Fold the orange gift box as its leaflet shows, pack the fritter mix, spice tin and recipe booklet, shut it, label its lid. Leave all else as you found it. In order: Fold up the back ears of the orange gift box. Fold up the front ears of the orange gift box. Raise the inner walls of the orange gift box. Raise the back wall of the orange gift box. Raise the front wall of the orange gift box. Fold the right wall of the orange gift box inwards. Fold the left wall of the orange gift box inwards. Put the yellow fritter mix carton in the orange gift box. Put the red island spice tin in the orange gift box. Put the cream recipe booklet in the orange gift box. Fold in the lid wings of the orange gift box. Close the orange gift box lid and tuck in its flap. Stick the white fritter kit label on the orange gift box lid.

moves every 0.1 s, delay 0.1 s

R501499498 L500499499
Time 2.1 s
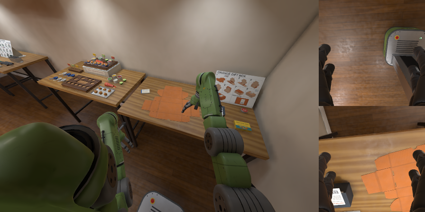C546 R559637368500600500410500543126t518426647i518574647m482574647r482426647e554589292 L437669328500600500590500457126t518574647i518426647m482426647r482574647e461633260 E525545

hold
hold
hold
L501499498
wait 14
E489504
E464513
E434524
E414532
E414532
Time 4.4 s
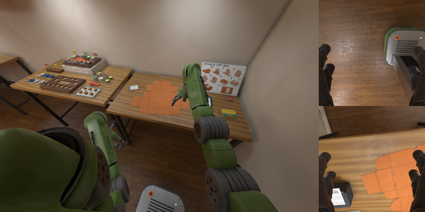C550 R528635378500600500402500522126t518426647i518574647m482574647r482426647e540588303 L417668313500600500597500478126t518574647i518426647m482426647r482574647e455632252 E513550

E436524
hold
hold
hold
hold
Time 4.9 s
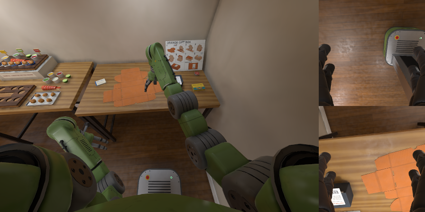C555 R494634382500600500400500500126t518426647i518574647m482574647r482426647e522586311 L401666294500600500600500500126t518574647i518426647m482426647r482574647e452630242 E500554

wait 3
B502500501
B507502503
B514503505
B520505507
B526506510
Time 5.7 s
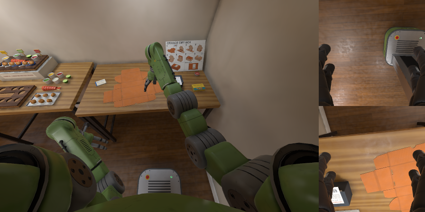C555 R494633383500600500400500500126t518426647i518574647m482574647r482426647e521586315 L401666295500600500600500500126t518574647i518426647m482426647r482574647e451630245 E500554

B532507512
B538508514
B542510515
B546511517
B549511518
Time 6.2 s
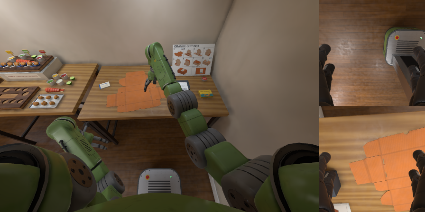C555 R494634382500600500400500500126t518426647i518574647m482574647r482426647e522586312 L401666295500600500600500500126t518574647i518426647m482426647r482574647e451630243 E500554

B552512520
B554513520
R500499499 B555513521
B555513521
B556513521
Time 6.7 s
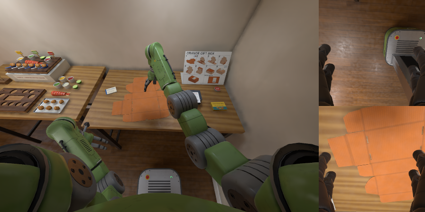C555 R494634382500600500400500500126t518426647i518574647m482574647r482426647e521586314 L401666294500600500600500500126t518574647i518426647m482426647r482574647e451630245 E500554

B555513520
B553512520
B550512519
B546511517
B542510516
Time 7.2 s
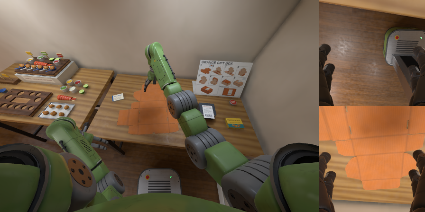C555 R494634381500600500400500500126t518426647i518574647m482574647r482426647e521586313 L401666294500600500600500500126t518574647i518426647m482426647r482574647e451630243 E500554

B538509514
B533508513
B527506510
B522504508
B516503505
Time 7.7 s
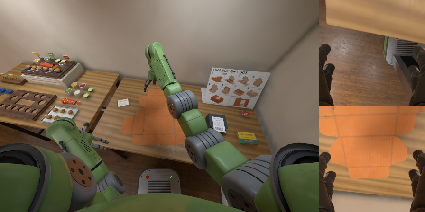C555 R494634381500600500400500500126t518426647i518574647m482574647r482426647e523586310 L401666293500600500600500500126t518574647i518426647m482426647r482574647e452630241 E500554

B509502503
hold
hold
hold
B495500498
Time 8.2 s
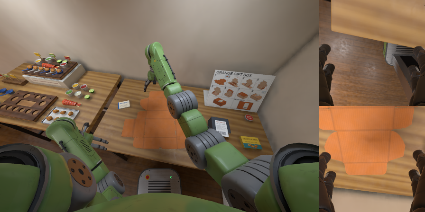C555 R494634381500600500400500500126t518426647i518574647m482574647r482426647e522586311 L401666294500600500600500500126t518574647i518426647m482426647r482574647e452630242 E500554

B486501496
B480501494
B485500496
hold
hold
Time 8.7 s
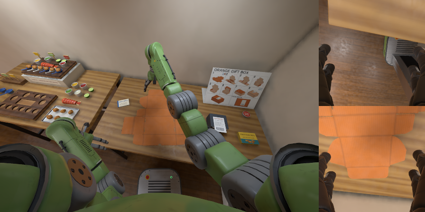C555 R494633383500600501400500500126t518426647i518574647m482574647r482426647e522586314 L401666295500600501600500500126t518574647i518426647m482426647r482574647e452630245 E500554

hold
hold
hold
hold
hold
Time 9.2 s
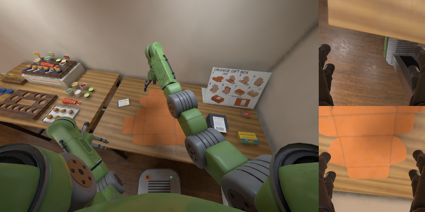C555 R494634381500600499400500500126t518426647i518574647m482574647r482426647e522586310 L401666293500600499600500500126t518574647i518426647m482426647r482574647e452630241 E500554

hold
hold
R504503500 L502500502500501500500t500499500i500501500m500501500r500499500
R517514498500500502500t500506500i500494500m500494500r500506500 L505501508500508500500t500494500i500506500m500506500r500494500
R532526495500500503500t500512500i500489500m500489500r500511500 L510501513500515499500t500488500i500512500m500512500r500488500
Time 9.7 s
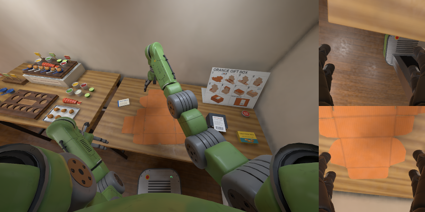C555 R497636381499600500400499500126t518428647i518572647m482572647r482428647e525589310 L402666295500600500600500495126t518572647i518428647m482428647r482572647e452630242 E500554

R540532491500500503500t500511500i500489500m500489500r500511500 L513501514501518499500t500489500i500512500m500512500r500488500
R541531491500500504500t500509499i500489499m500489499r500510499 L513500514501519499500t500491500i500511500m500511500r500489500
R541532491500500504500t500506500i500489500m500489500r500511500 L512501514501519499500t500494500i500511500m500511500r500489500
R540532493500499503500t500505500i500489500m500489500r500511500 L511501515501519499500t500495500i500511500m500511500r500489500
R539533493500499503500t500505500i500488500m500488500r500512500 L511502516501519499500t500495500i500511500m500511500r500489500
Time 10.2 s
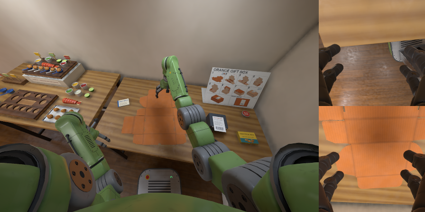C555 R515652378493600500400493500098t518442647i518555647m482555647r482444647e537605304 L407667303502600500593498464097t518558647i518445647m482445647r482555647e449630245 E500554

R539533493500500503500t500507500i500489498m500489498r500511498 L511502516501519499500t500493500i500511497m500511497r500489497
R539532492500500503500t500508500i500489493m500489493r500511493 L511502516501518499500t500492500i500511493m500511493r500489493
R540532492500500503500t500509500i500488487m500488487r500512487 L511501515501518499500t500491500i500512487m500512487r500488487
R540532492500500504500t500509497i500488486m500488486r500512486 L512501515501519499500t500491497i500512487m500512487r500488487
R537530493500500503500t500509494i500489491m500489491r500511491 L512501515501519499500t500491493i500511491m500511491r500489491
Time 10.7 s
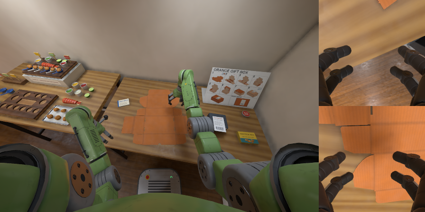C555 R536670375487599500401487499066t518454647i518536637m482536637r482464637e549616297 L413668312504600500575497434066t518546647i518464637m482464637r482536637e447630249 E500554

R523518495t500509490i500490496m500489496r500511496 L511501515501519499500t500492490i500510496m500510496r500490496
Rt500511487i500490499m500490499r500510499e503504499 L510501516501519499500t500489487i500509499m500509499r500491499e498491508
R500499499501500500500t500511490i500494499m500494499r500506499 L510502516501518499500t500489490i500506499m500506499r500494499
Rt500508494i500494499m500494499r500506499 L511502515502518499500t500491494i500506499m500506499r500494499
R499500499500500500500t500506498i500496500m500496500r500504500 L511502515502519499500t500494499i500505500m500505500r500495500
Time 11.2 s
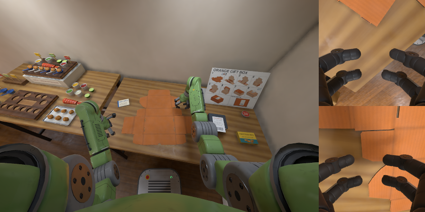C555 R544677373484599500401484499036t518471632i518522631m482522631r482478631e551620296 L419671321505600499547497412036t518529631i518478631m482478631r482522631e446628254 E500554

R500499499t500507499 L511501515502519499500t500495500
Rt500506500 L511501515502518499500t500495500
Rt500505500 L511501515502518499500t500497499i500501499m500501499r500499499
R500499499t500502500 L511501516502519499500t500496498i500505497m500505497r500495497
Rt500501499i500495498m500496498r500505498 L511501515502519499500t500498500i500499500m500499500r500501500
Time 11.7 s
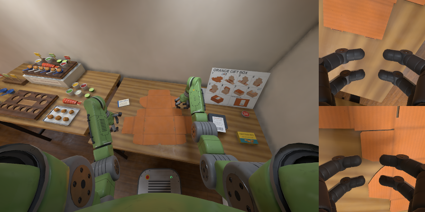C555 R544677373484599500401484499024t518479631i518519631m482518631r482481631e551620296 L425672330507600500514499401024t518522630i518482630m482482630r482518630e445627259 E500554

Rt500502500i500499500m500500499r500501500 L511501515502519499500t500498500i500502500m500502500r500498500
Rm500501500 L511501515502519499500t500498501i500498501m500498501r500502501
Ri500502501m500502501r500498501 L511501515502518499500
L511501515502518499500
Rr500499500 L511501516502519499500
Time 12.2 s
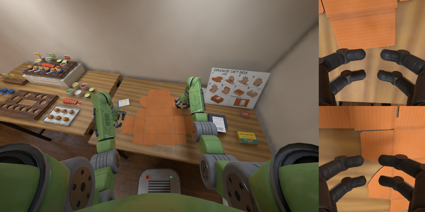C555 R544677373484599500401484499020t518481631i518518631m482518630r482482631e551620296 L431673339509600500479502402020t518519631i518483630m482483630r482517630e445626266 E500554

L511502516502519499500
L511502515502518499500
L511501515503518499500
L511501515503519499500
L511501515503519499500
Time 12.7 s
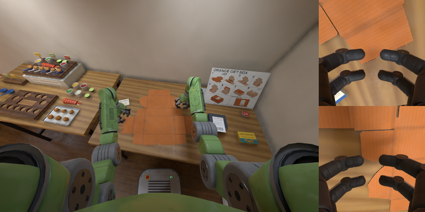C555 R544677373484599500401484499021t518482631i518518631m482518631r482482631e551620296 L437674347510599500446506416020t518519631i518482630m482482630r482518630e445625273 E500554

L511501515503519499500
L511501515503518499500
L511501515503518499500
L511501515503519499500
L511501516503519499500
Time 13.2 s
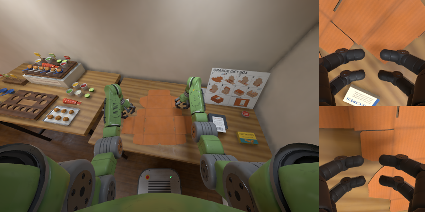C555 R544677373484599500401484499021t518482631i518518631m482518631r482482631e551620296 L444675357512599500418510443020t518519631i518482630m482482630r482518630e446623281 E500554

L511501516503518499500
L511501515503518499500
L511501515503519499500
L511501515503519499500
L511500515503518499500
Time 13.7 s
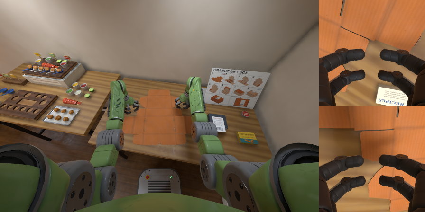C555 R544677373484599500401484499021t518482631i518518631m482518631r482482631e551620296 L449676365514599500405514472020t518519631i518482630m482482630r482518630e447619289 E500554

L510501515503518499500
L510501514503517499500
L506500508502511499500
hold
hold
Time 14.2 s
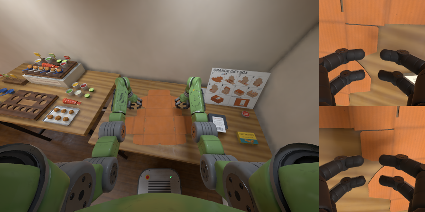C555 R544677373484599500401484499021t518482631i518518631m482518631r482482631e551620295 L454677372516599500401516499020t518519631i518482630m482482630r482518630e448617295 E500554

hold
hold
hold
R500499498 L500499498
hold
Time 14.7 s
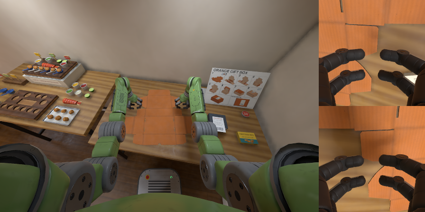C555 R544677373484599500401484499021t518482631i518518631m482518631r482482631e551620295 L453677372516599500401516499020t518519631i518482630m482482630r482518630e448617294 E500554

hold
hold
R500501499 L500502498
R500508499e501501503 L500508499e500505503
R500513499e501505503 L500513499e500508503
R500510499e501507502 L500510499e500508502
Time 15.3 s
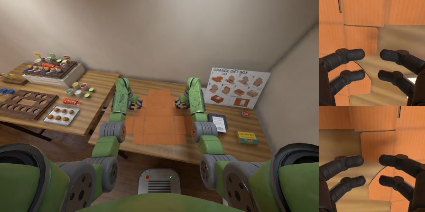C555 R544679373484599500401484499021t518482631i518518631m482518631r482482631e551620295 L453679372516599500401516499020t518519631i518482630m482482630r482518630e448618295 E500554

R500507499e501507502 L500507499e500507502
R500506499e501507502 L500506499e500506502
R500506498e501507502 L500506498e500506503
R500505499e501506503 L500505498e500506502
R500505499e501505503 L500505499e500506503
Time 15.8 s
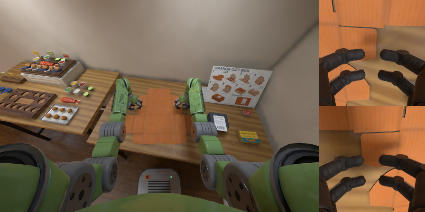C555 R544679373484599500401484499021t518482631i518518631m482518631r482482631e551620295 L453679372516599500401516499020t518519631i518482630m482482630r482518630e448618294 E500554

Re501504503 Le500505503
Re501503502 Le500503503
hold
Re501500502 Le500500502
hold
R501503495 L501503495
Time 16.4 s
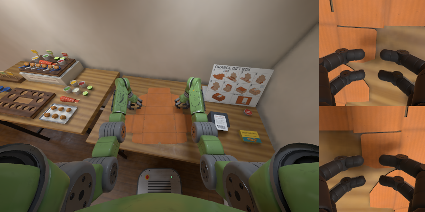C555 R544678373484599500401484499021t518482631i518518631m482518631r482482631e551620295 L453678372516599500401516499020t518519631i518482630m482482630r482518630e448618294 E500554

R503509489 L502509490
R504514486 L503514488
R504515486 L503514489
R503513490 L502513491
R501511495 L501511495
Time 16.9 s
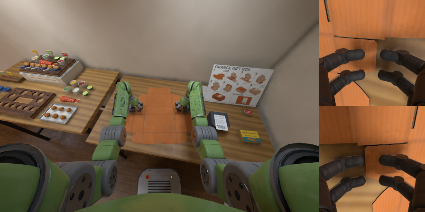C555 R546685368484599500401484499021t518482631i518518631m482518631r482482631e552624290 L455685367516599500401516499020t518519631i518482630m482482630r482518630e448622290 E500554

R500508499 L500508499
hold
Lr500501501
hold
Rt500499502 Lt500501502r500502502
R499502499r500498502 L501502499
R499500499t500498502 L501500499
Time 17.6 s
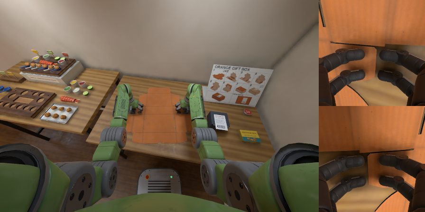C555 R546686368485599500401485499020t518482630i518518631m482518631r482483630e552625291 L455686368516599500401516499020t518518630i518482630m482482630r482517630e448622291 E500554

R497499499t500498502 L503500499t500502502r500502502
R493499499 L507500499r500502502
R492499499 L508499499500500500500
R495498499 L505498498
R498495499t500500501 L502496498
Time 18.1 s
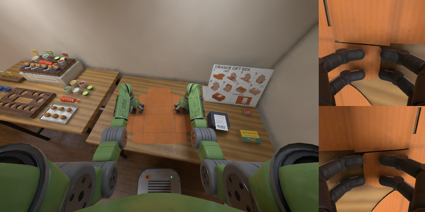C555 R544685368485599500401485499022t518480632i518518631m482518631r482480632e551625290 L457685367515599500401515499022t518520632i518482630m482482630r482520632e449622290 E500554

R498492499 L502492499t500498500
R495485499 L504485499t500498499r500499499
R490477498500500501500t500502499r500502499 L509477499500500499500t500497498
R484472498500500503500t500504498r500503498 L516472498500500498500r500497498
R479474498499500504500t500506497r500505498 L521473498500500496500t500494497
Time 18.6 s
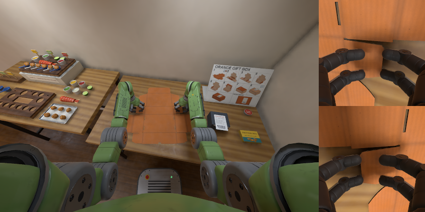C555 R541678367484599501401484499025t518477633i518518631m482518631r482477633e550622290 L459678367516599501401516499025t518523633i518482630m482482630r482522633e450620289 E500554

R474479498499500505500t500507497r500506497 L526480498499500494500t500493497r500495497
R470486498499500506500t500504498i500499499m500499499r500503498 L530486499499500493500t500496498i500502499m500502499
R469493498499500506500t500503499i500496498m500496498r500503499 L532493499499500494500t500497499i500505498m500505498r500495498
R468499498499500505500t500502500i500493497m500493497r500504499 L533499499t500498500i500506497m500506497r500496499
R468505498t500502500m500493497r500504499 L532505499500500498500t500498501i500505498m500506498r500496500
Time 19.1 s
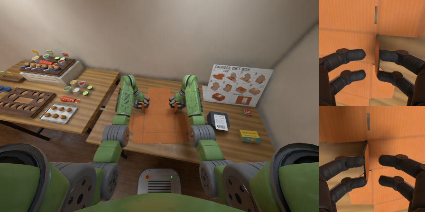C555 R526668368475597500403475499014t518485628i518515629m482515629r482485628e546620292 L475668368524597500403524499013t518515627i518486628m482486628r482514627e454618291 E500554

R469510498i500497499m500497499r500502500 L531510499i500502500m500502500
R473516498t500499502i500501501m500501501r500500502 L526516498t500501502i500499501m500499501r500501502
R479522499t500498502i500503501m500503502r500498502 L520522498t500503502i500497502m500497502r500502502
R490525499t500496502i500506502m500506503r500493504 L510525499t500504502i500494502m500494502r500506503
R501527499r500493503 L500526499i500495502r500507503
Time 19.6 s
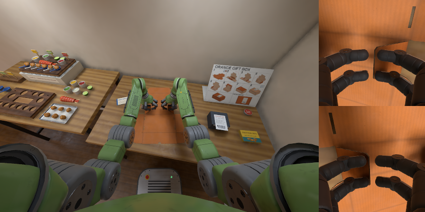C555 R514676367475597499403475499014t518484629i518514629m482514629r482487628e542623291 L486676367525597500403525499013t518515629i518486629m482487629r482513629e458622291 E500554

R506522498r500493503 L494521498m500496501r500507502
Ri500502501r500495502 L496511498t500502501m500498501r500505502
R505490499501500499500m500501500 L495490499500500501500t500501500
R511468499501500496500r500496502 L490468499500500504500
R518454498502500494500 L482454498502500505500
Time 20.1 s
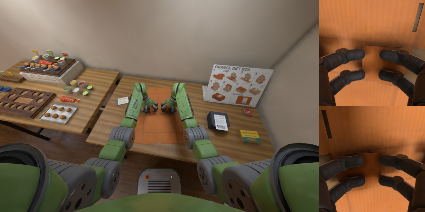C555 R517680367476597500403476499021t518481630i518518631m482518631r482480631e543624291 L484680367524597500403524499020t518518630i518482630m482482630r482520631e457622291 E500554

R525455496503500495500r500502499e501493501 L475455495504500505500r500498499e494485494
R528467485503500496500 L472467484503500504500
R527483470501500497500r500503499 L473483470500500503500
R525498457498500498500 L475498457498500502500
R523504452497500499500 L477504451497500502500
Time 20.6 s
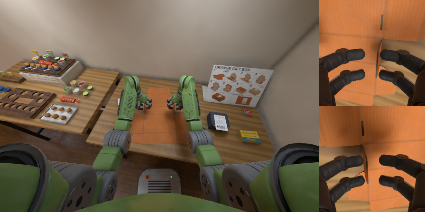C555 R530664359483598504401483498021t518481630i518518631m482518631r482481631e547626280 L470664358517598504402517499021t518519630i518482630m482482631r482519631e453621278 E500554

R522508449497500499500 L479508449
R520511449497500499500 L481511449497501501500
R518515449 L483515449
R516518449 L485518449
R515520449 L485520449
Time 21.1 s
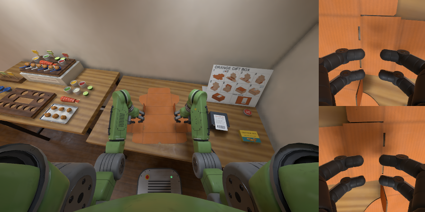C555 R541670333484599501401484499021t518481630i518518631m482518631r482481631e550632255 L460670332516599501401516500021t518519630i518482630m482482631r482519631e450626254 E500554

R514520449 L486520449
R511516460 L490515460
R505508480 L495508480
R501502496499500499500 L499502496
hold
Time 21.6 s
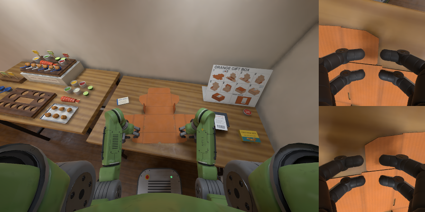C555 R546678315484599501401484499021t518481630i518518631m482518631r482481631e549634241 L455678315516599501401516500021t518519630i518482630m482482631r482519631e451629239 E500554

hold
hold
R500511500 L500511500
R500521501 L500521500
R500520501 L501521500
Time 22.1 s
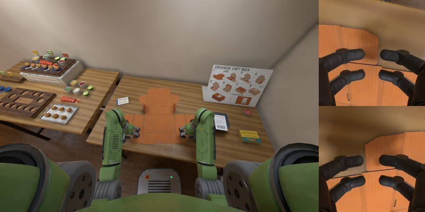C555 R546681315485599500401485499021t518481630i518518631m482518631r482481631e549636240 L455681315516599500401516500021t518519630i518482630m482482631r482519631e451630239 E500554

R499514500 L502514501
R495508500 L505507500
R492502499 L508501499
R494498498 L506499498
R497496498t500501500 L503497499
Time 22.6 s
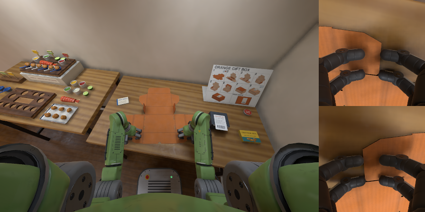C555 R544686315485599500401485499022t518480631i518518631m482518631r482480631e549637240 L457686315515599500401515499022t518520631i518482630m482482631r482520631e451632238 E500554

R498494499 L502494499t500498500r500498500
R497490499t500503499r500503499 L503489499
R493481499500500501500 L507481499t500496499r500497499
R488474499500500502500t500504498r500504498 L512474499500500498500r500496498
R481473499500500504500t500505498 L519473499500500496500t500494498r500494498
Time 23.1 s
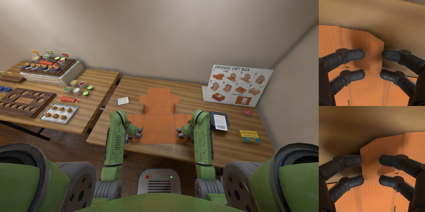C555 R543680315485599500401485499024t518478632i518518631m482518631r482478632e549635240 L458680315515599500401515500024t518522632i518482630m482482631r482522632e451629239 E500554

R476477499499500505500t500506498r500506497 L524477499499500495500t500493497
R472483499499500506500t500506499 L528483499499500494500t500493498r500493498
R470490499499500507500t500505500r500505499 L530490499499500493500t500494499
R468495499499500508500r500502501 L532496499499500493500
R468500499500500508500t500500502 L532501499500500492500t500500502
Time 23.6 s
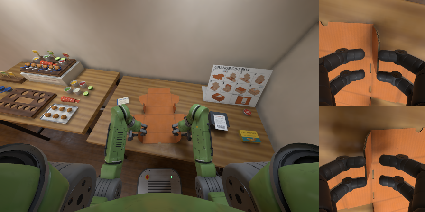C555 R530669316476597500403476499017t518486628i518518631m482518631r482486628e549634243 L471669315524597500403524500016t518514628i518482630m482482631r482514628e450628242 E500554

R470506499500500508500t500498503r500497503 L531506499500500491500t500502503r500503503
R472511499500500509500t500496503r500496503 L528512499500500491500t500504503r500504503
R477518499500500508500t500495503r500496502 L523519499500500493500t500505503r500505503
R484523499t500496502 L516523500500499495500t500504502r500503501
R495526499500500502500 L504526499t500503501r500502500
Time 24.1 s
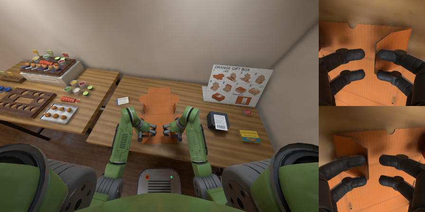C555 R515675315464593499407464499020t518483631i518518631m482518631r482483631e550640243 L486675315536593500407536499019t518517631i518482630m482482631r482517631e450634241 E500554

R504526499t500498501 L495526499
R506516499 L495517499t500502500
R503503499501500499500 L497503499501500501500
R505484499501500492500e500501499 L495484499500500508500e500490502
R510467499501500486500 L490467499500500514500t500502501
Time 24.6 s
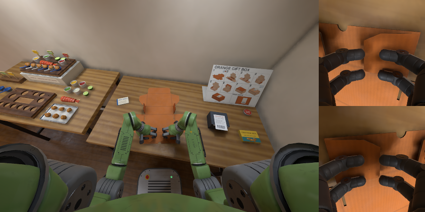C555 R517681315467594500406467499021t518481632i518518631m482518631r482482631e550642242 L484681315533594500406533499021t518519631i518482630m482482631r482518630e450635240 E500554

R518458501502500487500t500499500 L482459500502500513500
R525459502502500490500t500500499 L475460501503500510500t500499500
R531469510501500493500t500501499 L469469509501500507500t500499499
R535481519498500495500 L464481519498500505500
R539494528495500497500 L461493528495500504500
